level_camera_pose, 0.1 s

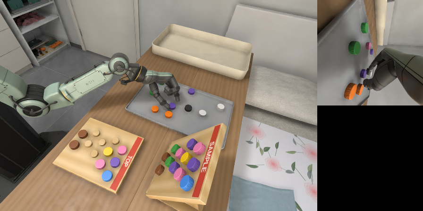R 83 539 482, 54 62 -57, 74 -3 67, 23, tips 19 27 149, 20 86 150, 8 52 89, -13 48 80. Base. Camera 574, 4 76 65, 100 -5 0
R521635371554562443574497567023t500500500i500500500m500500500r500500500 B500500500

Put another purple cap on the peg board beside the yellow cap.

R521637371554562443574497567018t500505500i500496500
